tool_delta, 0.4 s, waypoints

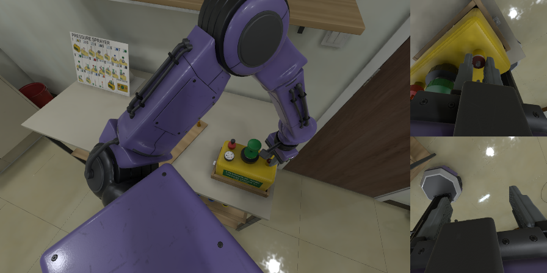R 652 283 -250, 0 100 0, 67 0 -74, 94. L 248 572 280, -1 100 0, 36 0 -93, 21. Base. Head 48 56. Camera 748, 0 83 56, 100 0 0

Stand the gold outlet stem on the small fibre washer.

R500500500 L500500494500500500512 B500500500
